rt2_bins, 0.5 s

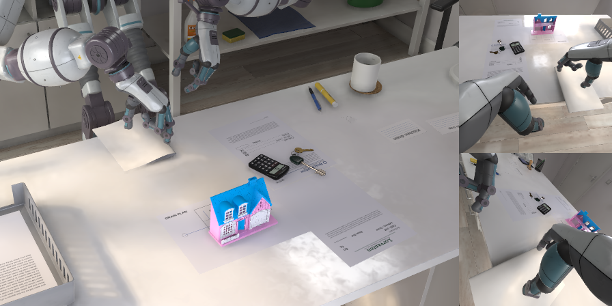R 679 -165 44, -9 -4 -100, 78 62 -10, 62, tips 21 2 153, 21 114 155, 8 54 93. L 558 -3 95, -25 -50 -83, -91 -17 38, 24, tips 21 -27 153, 22 -89 155, 9 -54 92. Camera 2104 -780 1106, -69 42 -59, 49 87 5

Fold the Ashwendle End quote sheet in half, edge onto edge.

0 127 119 129 149 140 219 122 128 128 128 128 128 128 128 128 128 121 68 128 128 129 137 203 128 128 128 128 128 128 128 128 128
